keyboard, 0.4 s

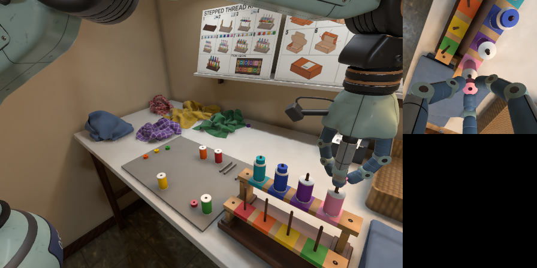R 224 237 270, 0 100 0, 69 0 73, 15, tips 0 -15 146, 13 8 147, -14 8 147. Base. Camera 1228, -4 46 89, 100 8 0

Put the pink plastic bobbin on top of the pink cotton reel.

> a1 f8 s1 x14
